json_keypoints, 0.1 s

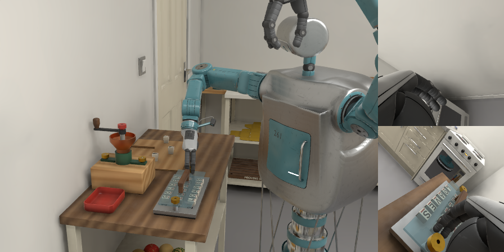R 378 -230 908, 0 0 -100, 58 82 0, 36, tips 15 22 124, 24 72 126, 6 73 125. L 451 300 1406, 0 0 -100, -100 0 0, 45, tips 15 -17 124, 21 -77 125, 4 -77 125. Base. Camera 985 899 1471, -45 -84 -30, -89 47 1
{"right": {"points": [377.7, -229.6, 1028.3, 361.6, -252.3, 908.3, 393.8, -206.9, 908.3], "thumb": [14.6, 21.6, 124.2], "index": [23.9, 72.0, 125.7], "middle": [6.4, 72.7, 124.6]}, "left": {"points": [451.0, 300.2, 1526.0, 418.8, 300.2, 1406.0, 483.3, 300.2, 1406.0], "thumb": [15.2, -17.2, 124.1], "index": [21.0, -76.6, 125.4], "middle": [4.2, -77.0, 125.1]}, "base": [0.0, 0.0, 0.000]}

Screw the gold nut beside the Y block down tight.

{"right": {"points": [378.4, -230.3, 1028.3, 368.9, -256.2, 908.3, 388.1, -204.3, 908.3], "thumb": [14.8, 21.7, 124.3], "index": [23.8, 71.5, 125.0], "middle": [6.4, 72.3, 124.5]}, "left": {"points": [451.1, 300.3, 1526.0, 418.8, 300.2, 1406.0, 483.5, 300.3, 1406.0], "thumb": [15.4, -17.1, 124.1], "index": [21.0, -76.4, 125.2], "middle": [4.2, -77.4, 124.9]}, "base": [0.1, 0.2, 0.000]}
